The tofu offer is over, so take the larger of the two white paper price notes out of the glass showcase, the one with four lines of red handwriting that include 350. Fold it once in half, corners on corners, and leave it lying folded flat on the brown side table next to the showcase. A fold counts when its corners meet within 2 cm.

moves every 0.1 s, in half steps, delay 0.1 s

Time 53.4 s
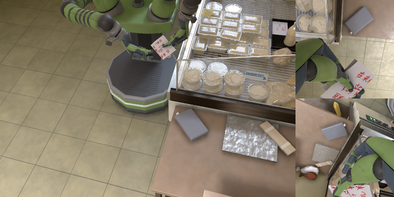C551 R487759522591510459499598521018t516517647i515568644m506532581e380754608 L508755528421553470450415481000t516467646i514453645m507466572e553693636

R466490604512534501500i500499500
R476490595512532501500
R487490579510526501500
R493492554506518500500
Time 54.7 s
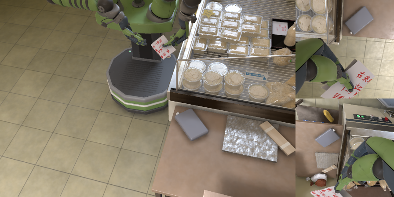C551 R481758540580514442504596529005t517529646i515563644m506534582e360738621 L508755528421553469450415481000t516467646i514453645m507466572e553693636

R531500454496470502500t499505498i500495500
R539500458496474500500t499505498i500495500
R542498472496484498500i500495500
R541496488i500495500
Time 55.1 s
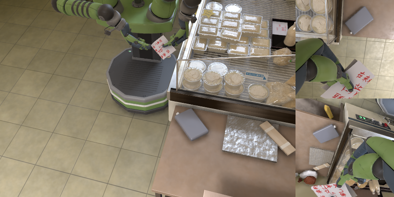C551 R487758533589513456499596527000t517539645i515558644m506534582e369747613 L508755528421553469450415481000t516467646i514453645m507466572e553693636

R530494498t498501499i500495500
R516496503498500500500i500494500
Ri500493499m500500499
Ri500492499
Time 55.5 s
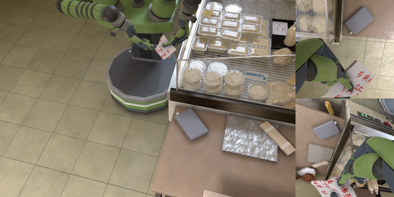C551 R493758532590512458499597526000t516541645i515554645m506534582e375748611 L508755528421553469450415481000t516467646i514453645m507466572e553693636

R498498502t499507499i501491496m500500498
Rt501518497i503481491m500500496
Rt501528494i504473486
Rt501530493i504472485m500500496
Rm500500496
